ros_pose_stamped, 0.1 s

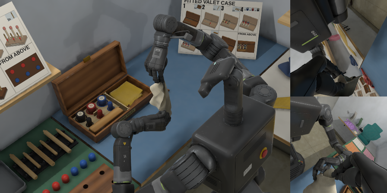R 387 -24 352, 0 0 -100, -34 94 0, 0, tips 14 48 124, 26 47 125, 7 51 128, -10 43 56, -22 41 51. L 358 -10 176, 33 -91 -24, 94 34 0, 0, tips 15 -36 125, 24 -49 125, 6 -50 126, -10 -40 66, -22 -39 60. Base. Camera -484 926 1496, 51 -51 -69, -73 -68 -5
right_pose: {position: {x: 0.3866, y: -0.0237, z: 0.3522}, orientation: {x: 0.174, y: -0.985, z: 0.000, w: 0.002}}
right_gripper: {position: 0.0000}
right_thumb: {thumb_x: 0.0136, thumb_y: 0.0484, thumb_z: 0.1240}
right_index: {index_x: 0.0256, index_y: 0.0471, index_z: 0.1246}
right_middle: {middle_x: 0.0068, middle_y: 0.0511, middle_z: 0.1278}
right_ring: {ring_x: -0.0100, ring_y: 0.0433, ring_z: 0.0559}
right_little: {little_x: -0.0217, little_y: 0.0414, little_z: 0.0511}
left_pose: {position: {x: 0.3585, y: -0.0098, z: 0.1763}, orientation: {x: 0.452, y: 0.645, z: -0.356, w: 0.503}}
left_gripper: {position: 0.0000}
left_thumb: {thumb_x: 0.0148, thumb_y: -0.0361, thumb_z: 0.1249}
left_index: {index_x: 0.0243, index_y: -0.0489, index_z: 0.1252}
left_middle: {middle_x: 0.0064, middle_y: -0.0495, middle_z: 0.1259}
left_ring: {ring_x: -0.0099, ring_y: -0.0403, ring_z: 0.0661}
left_little: {little_x: -0.0216, little_y: -0.0390, little_z: 0.0597}
base: {forward: 0.0000, left: 0.0000, turn_left: 0.000}

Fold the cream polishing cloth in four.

right_pose: {position: {x: 0.3867, y: -0.0237, z: 0.3523}, orientation: {x: 0.174, y: -0.985, z: 0.000, w: 0.002}}
right_gripper: {position: 0.0001}
right_thumb: {thumb_x: 0.0185, thumb_y: 0.0755, thumb_z: 0.1100}
right_index: {index_x: 0.0185, index_y: 0.0338, index_z: 0.1186}
right_middle: {middle_x: 0.0040, middle_y: 0.0332, middle_z: 0.1169}
right_ring: {ring_x: -0.0101, ring_y: 0.0436, ring_z: 0.0556}
right_little: {little_x: -0.0211, little_y: 0.0406, little_z: 0.0518}
left_pose: {position: {x: 0.3584, y: -0.0099, z: 0.1763}, orientation: {x: 0.451, y: 0.645, z: -0.356, w: 0.503}}
left_thumb: {thumb_x: 0.0158, thumb_y: -0.0432, thumb_z: 0.1230}
left_index: {index_x: 0.0237, index_y: -0.0469, index_z: 0.1244}
left_middle: {middle_x: 0.0065, middle_y: -0.0464, middle_z: 0.1240}
left_little: {little_x: -0.0207, little_y: -0.0393, little_z: 0.0595}
base: {forward: -0.0001, left: 0.0000, turn_left: 0.000}
